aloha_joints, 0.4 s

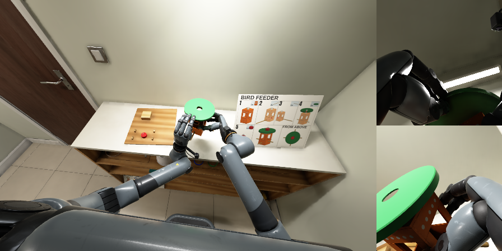R joints -5 13 -29 114 10 -31 76, 554 -18 194, 31 87 -37, 94 -34 1, 65, tips 17 5 124, 27 87 125, 6 87 124, -16 83 121. L joints 12 17 -53 77 28 91 -29, 500 39 266, 77 -30 57, 55 -15 -82, 0, tips 17 -39 123, 24 -54 124, 6 -55 125, -13 -50 121. Torso joints 783. Head 7 52. Camera 125 9 692, 62 8 -78, 12 -99 0
[0.215, 0.303, -0.919, 1.348, 0.487, 1.588, -0.502, 0.00, 0.017, -0.039, 0.123, 0.024, -0.054, 0.124, 0.006, -0.055, 0.125, -0.013, -0.050, 0.121, -0.089, 0.232, -0.505, 1.998, 0.170, -0.533, 1.324, 0.68, 0.017, 0.005, 0.124, 0.027, 0.087, 0.125, 0.006, 0.087, 0.124, -0.016, 0.083, 0.121, 0.783, 0.122, 0.900]

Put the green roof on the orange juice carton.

[0.222, 0.299, -0.921, 1.329, 0.485, 1.597, -0.501, 0.00, 0.019, -0.054, 0.117, 0.023, -0.043, 0.119, 0.006, -0.050, 0.122, -0.013, -0.048, 0.119, -0.089, 0.233, -0.505, 1.997, 0.171, -0.532, 1.324, 0.53, 0.019, 0.023, 0.123, 0.026, 0.076, 0.124, 0.006, 0.080, 0.124, -0.016, 0.083, 0.121, 0.783, 0.121, 0.900]
